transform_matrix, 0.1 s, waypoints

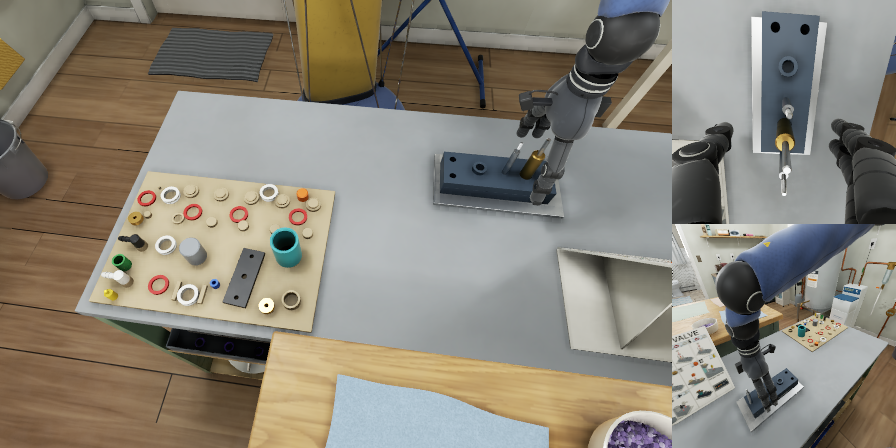R 858 119 105, -2 1 -100, -92 40 2, 133, tips 0 -81 181, 15 74 183, -15 75 183. Base. Camera 1214 -357 704, -47 11 -88, 26 96 -2
matrix: -0.401 -0.916 -0.017 0.858 -0.916 0.401 0.011 0.119 -0.003 0.020 -1.000 0.105; gripper: 0.133; thumb: 0.000 -0.081 0.181; index: 0.015 0.074 0.183; middle: -0.015 0.075 0.183
base: 0.000 0.000 0.000

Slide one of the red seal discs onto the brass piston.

matrix: -0.401 -0.916 -0.017 0.857 -0.916 0.400 0.011 0.119 -0.003 0.020 -1.000 0.106; gripper: 0.152; thumb: 0.000 -0.092 0.177; index: 0.015 0.091 0.178; middle: -0.015 0.090 0.179
